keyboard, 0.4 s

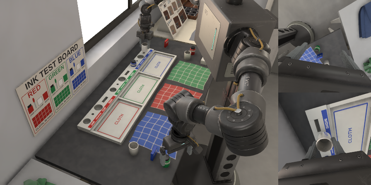R 43 970 1653, 0 100 0, 91 0 -42, 47. L 146 853 616, 0 100 0, -91 0 -43, 110. Base. Camera 1075, 0 65 76, 100 0 0

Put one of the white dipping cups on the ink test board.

R> a24 f22 s15 x4
